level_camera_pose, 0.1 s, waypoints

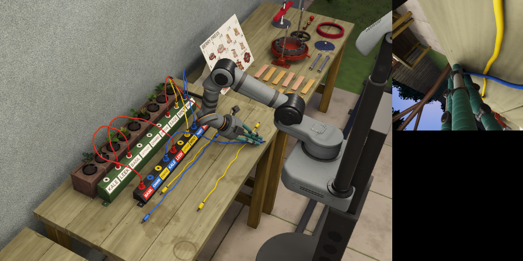R 321 1397 1555, 80 58 17, -57 81 -12, 16. Base. Camera 1417, 2 66 76, 100 -3 0
R580849639580558517443581488016 B500500500

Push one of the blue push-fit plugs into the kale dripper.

R577842638580558517443581488006
